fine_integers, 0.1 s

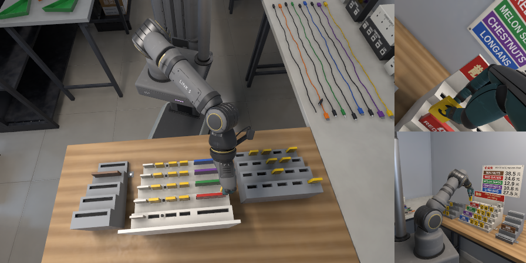R 536 397 1024, 9 3 -100, 93 36 10, 0, tips 13 29 104, 14 46 105, 5 37 53. Base. Camera 683 362 1625, -43 -14 -89, -29 96 -1
53603,39668,102400,17476,25406,1244,0,1292,2945,10394,1365,4562,10538,532,3713,5339,0,0,0

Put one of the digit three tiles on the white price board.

58437,34873,103328,17485,25392,1249,0,1308,3660,10188,1472,3914,10277,532,3789,5288,-11,7,0
